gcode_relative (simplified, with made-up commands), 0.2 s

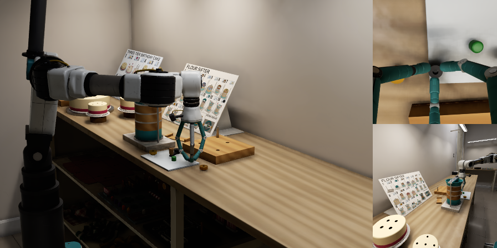R 551 -150 28, 0 0 -100, 23 97 0, 16, tips 0 -14 198, 13 8 198, -13 7 198. Base. Camera 4 -1943 674, 27 93 -26, 96 -28 0

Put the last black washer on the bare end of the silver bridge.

G91 G1 X-0.5 Y0.2 Z41.8 A0.0 B0.0 C0.0 S1.2
